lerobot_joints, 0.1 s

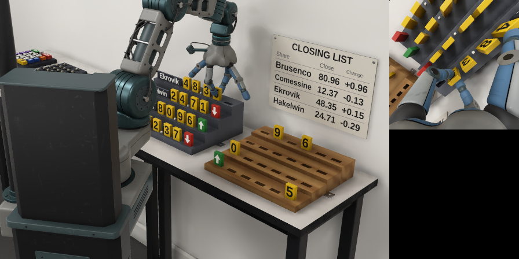R joints 9 20 27 86 -8 67 13, 612 -211 104, 3 4 -100, 82 -57 0, 7, tips 0 -14 158, 124 0 138, 0 13 159, -124 0 138. Torso joints 552. Base. Camera -1149 -449 764, 90 16 -41, 18 -98 1
{"j1.pos": 8.8, "j2.pos": 19.9, "j3.pos": 26.5, "j4.pos": 85.8, "j5.pos": -7.6, "j6.pos": 67.1, "j7.pos": 13.3, "grip.pos": 5, "thumb_x.pos": 0.0, "thumb_y.pos": -13.9, "thumb_z.pos": 158.3, "index_x.pos": 123.9, "index_y.pos": 0.0, "index_z.pos": 137.8, "middle_x.pos": 0.0, "middle_y.pos": 12.6, "middle_z.pos": 159.0, "ring_x.pos": -123.9, "ring_y.pos": 0.0, "ring_z.pos": 137.7, "t1.pos": 552.4, "forward.pos": 0.0, "left.pos": 0.0, "turn_left.pos": 0.0}

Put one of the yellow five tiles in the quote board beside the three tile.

{"j1.pos": 8.7, "j2.pos": 19.9, "j3.pos": 26.5, "j4.pos": 86.0, "j5.pos": -7.5, "j6.pos": 66.9, "j7.pos": 13.3, "grip.pos": 3, "thumb_x.pos": 0.0, "thumb_y.pos": -13.9, "thumb_z.pos": 157.3, "index_x.pos": 123.9, "index_y.pos": 0.0, "index_z.pos": 137.7, "middle_x.pos": 0.0, "middle_y.pos": 11.6, "middle_z.pos": 158.0, "ring_x.pos": -123.9, "ring_y.pos": 0.0, "ring_z.pos": 137.7, "t1.pos": 552.4, "forward.pos": 0.0, "left.pos": 0.0, "turn_left.pos": 0.0}
